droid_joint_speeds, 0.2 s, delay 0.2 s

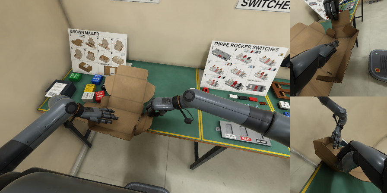R joints 49 48 -70 102 115 -32 -61, 468 39 927, -2 39 -92, -2 92 39, 0, tips 19 40 123, 24 54 122, 6 53 120, -13 48 115. L joints -18 51 -5 120 70 -67 -29, 379 300 879, -21 -4 -98, -65 75 11, 22, tips 58 -103 74, 33 -143 97, 6 -140 114, -22 -144 97. Torso joints 766. Base. Head 10 52. Camera 124 13 1514, 61 11 -79, 17 -98 0

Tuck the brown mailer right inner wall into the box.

[-0.24, 0.24, 0.30, -0.04, 0.23, -0.32, -0.35, 1.00, -0.005, 0.002, 0.000, 0.000, 0.000, 0.000, 0.000, 0.000, 0.000, 0.000, -0.007, -0.007, 0.35, -0.20, -0.06, -0.35, 0.50, -0.06, -0.53, 0.71, 0.000, 0.000, 0.000, 0.000, 0.000, 0.000, 0.000, -0.008, -0.009, 0.000, 0.000, 0.000, -0.001, 0.000, 0.000, 0.00, 0.00, 0.00]
